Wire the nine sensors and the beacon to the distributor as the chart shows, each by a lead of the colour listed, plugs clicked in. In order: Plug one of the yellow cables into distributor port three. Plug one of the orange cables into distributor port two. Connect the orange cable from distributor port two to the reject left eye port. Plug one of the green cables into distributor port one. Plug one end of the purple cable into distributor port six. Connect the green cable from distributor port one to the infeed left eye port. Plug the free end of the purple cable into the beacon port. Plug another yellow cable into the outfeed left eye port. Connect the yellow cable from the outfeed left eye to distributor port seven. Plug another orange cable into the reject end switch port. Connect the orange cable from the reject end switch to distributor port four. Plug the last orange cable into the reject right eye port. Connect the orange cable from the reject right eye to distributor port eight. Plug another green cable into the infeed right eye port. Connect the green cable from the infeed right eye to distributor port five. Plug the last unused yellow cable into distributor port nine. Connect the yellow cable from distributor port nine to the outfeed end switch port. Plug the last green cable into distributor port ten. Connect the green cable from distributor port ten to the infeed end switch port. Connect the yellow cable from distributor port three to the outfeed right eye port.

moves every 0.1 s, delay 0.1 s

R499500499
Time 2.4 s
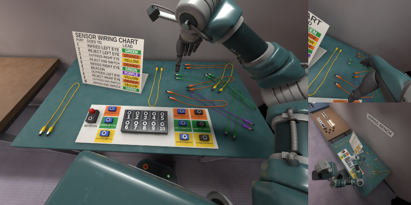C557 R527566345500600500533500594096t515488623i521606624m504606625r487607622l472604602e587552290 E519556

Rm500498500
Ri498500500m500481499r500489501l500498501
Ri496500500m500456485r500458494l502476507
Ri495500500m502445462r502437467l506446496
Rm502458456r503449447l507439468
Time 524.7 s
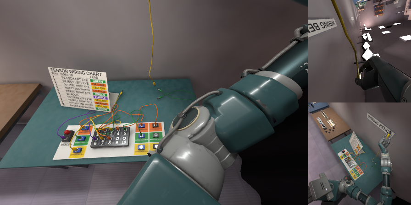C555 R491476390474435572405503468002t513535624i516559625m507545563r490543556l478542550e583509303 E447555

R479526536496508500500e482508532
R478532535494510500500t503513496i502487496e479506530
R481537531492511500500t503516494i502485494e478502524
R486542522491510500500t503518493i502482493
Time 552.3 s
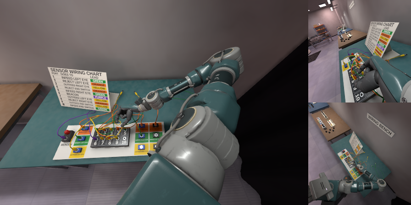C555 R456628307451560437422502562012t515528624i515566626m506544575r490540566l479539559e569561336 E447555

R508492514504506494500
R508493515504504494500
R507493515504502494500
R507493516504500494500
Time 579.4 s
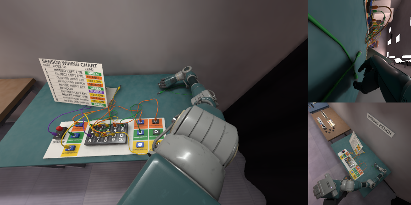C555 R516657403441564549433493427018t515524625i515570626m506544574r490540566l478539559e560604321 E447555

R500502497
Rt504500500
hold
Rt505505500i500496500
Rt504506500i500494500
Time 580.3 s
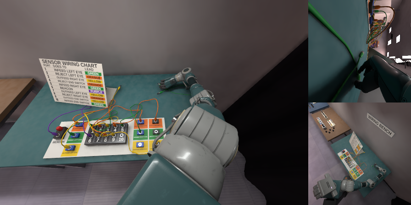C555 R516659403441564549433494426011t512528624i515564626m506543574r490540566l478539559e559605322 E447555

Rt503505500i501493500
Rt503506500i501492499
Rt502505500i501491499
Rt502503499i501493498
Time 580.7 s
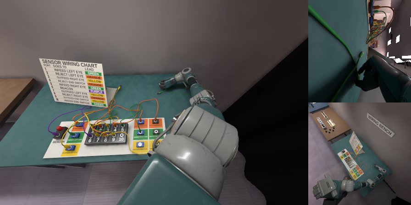C555 R516659403440564549433493426004t513532625i515559627m506543574r490540566l478539559e559605322 E447555

R500498499t503507497i502489496m500500499r500500499l501500499
R500495499t504512496i503485494m501500497r500500497l501500497
R501489499500500500500t503515495i503485494
R500484498t501512497i501491497m500500497r500500497
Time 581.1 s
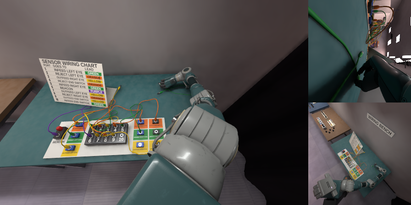C555 R516658403441564549432493427003t514531624i517556626m506544572r490540564l479539558e559605322 E447555

R500488497t501507498i500494498m500500497r500500497l500500498
Rt501508498m500500497l500500498
Rm500500497r500500497l500500498
Rm500500497r500501498l500501498
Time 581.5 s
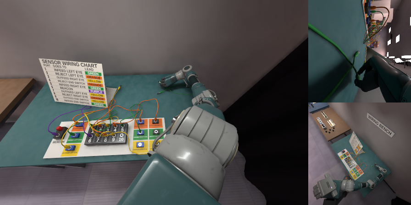C555 R516654403441564549433493426004t514531624i516557626m506544569r490540561l479540555e561604321 E447555

Rt501510498i501492498
Rt502514496i502488496m500501498r500501499
Ri503487495m500501498r500501498l500501498
Rt502514496i503485495m500501498
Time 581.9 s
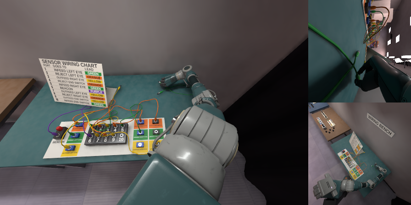C555 R516654403441564549433493426003t514532624i516557626m506544566r490541559l479541553e561604321 E447555

Ri502486495m500500498r499501498
hold
hold
Rm500500499r500501499l500500499
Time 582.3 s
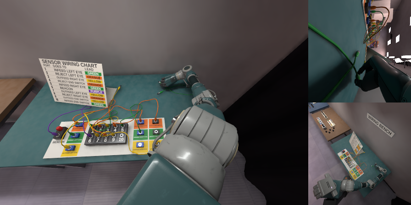C555 R516654403441564549433493426003t514532624i516557626m507545564r490542557l478541552e561604321 E447555

R500497498
R500491498e499490503
R500484498e498482503
R500478498e498478503
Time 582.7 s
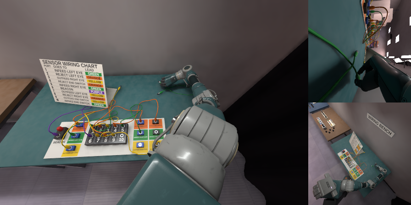C555 R516654403440564549433493426003t514532624i516557626m507545563r490543556l478541551e561605321 E447555

R500473497e500478502
R500473498e500477502
R500476498e498477503
R500478498e497477503
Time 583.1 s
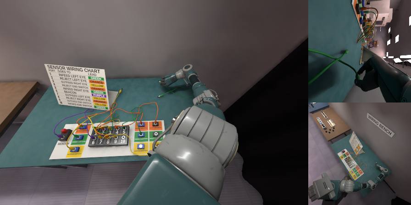C555 R516652403441564549433493426003t514532624i516557626m507545563r490543556l478541551e562605321 E447555

R500478498e497477503
R500477498e497478503
R500478498e497478503
R500480498e496478504
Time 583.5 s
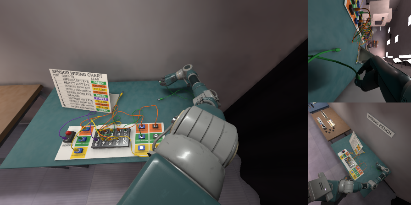C555 R516652403441564549433493426003t514532624i516557626m507545563r490543556l478541551e562605320 E447555

R500485498e494479504
R500492497e495487504
hold
R500499498
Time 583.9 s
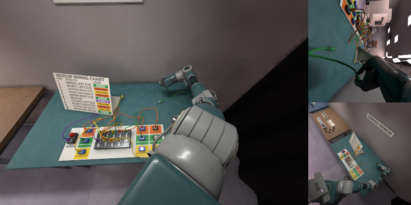C555 R516654403440564549433493426003t514532624i516557626m507545563r490543556l478541551e561604321 E447555

hold
hold
hold
R494488498501501500500t501515496
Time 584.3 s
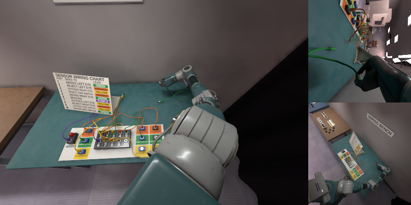C555 R516654403441564549433493426003t514532624i516557626m507545563r490543556l478541551e561604321 E447555

R488476499501503501500
R483466498502504501500
R480460499503505502500t502516495i503485494
R478457499503506502500
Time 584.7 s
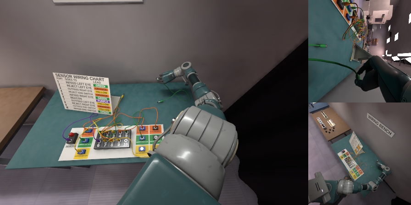C555 R510643403442562553429494429003t513532625i516557626m507545563r490543556l478541551e564605318 E447555

R477457500502506502500t503519494i503482493e508495499
R477457500502506502500t503517495i502485495
R477456500503506502500t503519494i501483494
R477456499503506502500t504521493i502480492
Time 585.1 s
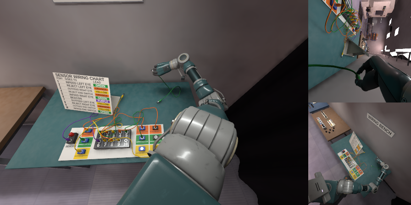C555 R500625404446559560423495436002t512533624i518557626m507545563r490543556l478541551e568603316 E447555

R477457499503505502500t504513496i501486495
R477457500503505501500
R477457500503506501500t507511497i493486494e501485511
R478457500503506502500t508512496i498485494e501483512
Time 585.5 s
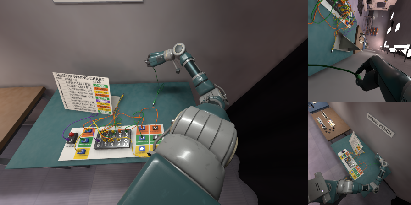C555 R490606405451556567418496443001t510534624i519557627m507545563r490543556l478541551e569600319 E447555

R478457499503505502500t508515495
R477456499503505501500t506514495i502487495
R477457499503506501500
R477457499503506501500t501514496
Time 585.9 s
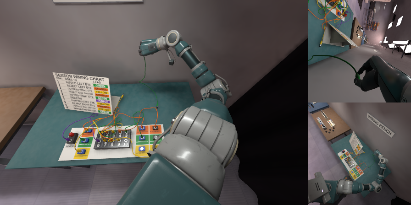C555 R480587406456552573413497450003t516533624i516557626m507545563r490543556l478541551e569591325 E447555

R477457499503505501500t501517495i503484494e499467516
R477457499503505502500t500515496i502485495e499461516
R478459499503505502500t501518494i503482493
R483467498502504501500t501521493i503479492
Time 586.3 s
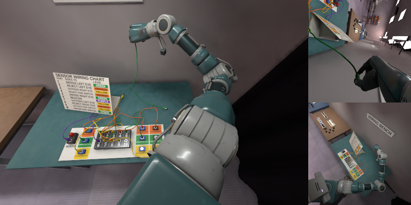C555 R470569407462549578409497458003t516533624i516557626m507545563r490543556l478541551e568576332 E447555

R488476498502503500500t502523491i505477490
R490481498502502501500t502526490i505474489e507447501
R491480499502502501500t501518494i503482493m500501499r500501499l500501499e506427495
R488476498502503500500t501516495i503483494
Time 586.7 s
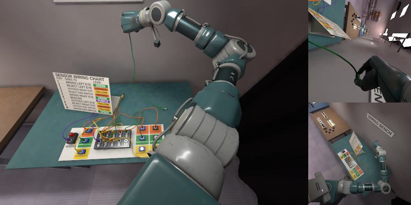C555 R465559407465547581408498462002t515533624i516557626m507545563r490543556l478541551e570554335 E447555

R486474498502504501500t502519493i504481492
R486478498501503501500t501514496i502486495l501500500
R491483499i501486495
R497491498
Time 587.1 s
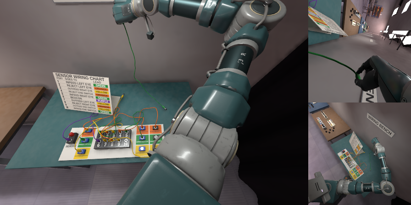C555 R460549408469545584406498467003t513533624i518557626m507546562r490543555l478542550e566529333 E447555

R500497497501500500500t504514496m500499501l500500501
hold
hold
hold
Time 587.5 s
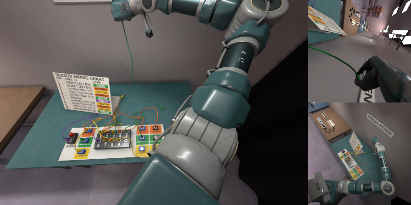C555 R459548408469544584406498467003t514533624i516557626m507545563r490544555l478542551e565527333 E447555

hold
hold
hold
hold
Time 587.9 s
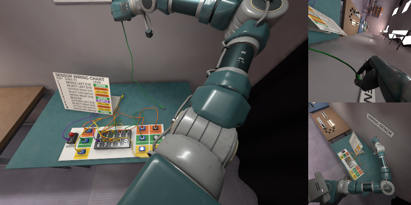C555 R459548408469544584406498467003t514532625i516557626m507545563r490544555l478542551e565527333 E447555

hold
hold
hold
hold
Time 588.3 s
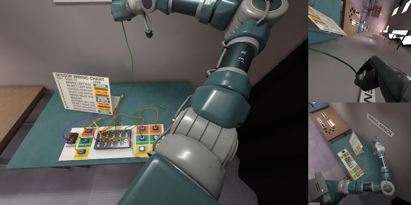C555 R459548408469544584406498467003t514532625i516557626m507545563r490544555l478542551e565527333 E447555

hold
Rt501514495
hold
hold
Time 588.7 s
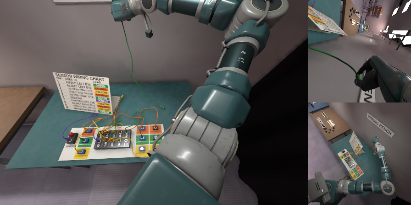C555 R459548408469544584406498467003t514533624i516557626m507545563r490544555l478542551e565527333 E447555

hold
hold
hold
hold
hold
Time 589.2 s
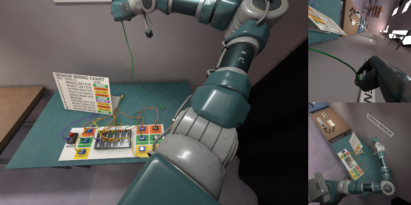C555 R459548408469544584406498467003t513533624i516557626m507545563r490544555l478542551e565527333 E447555

hold
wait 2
R496490500501502500500
R492480503503503501500
R488472505504503501500
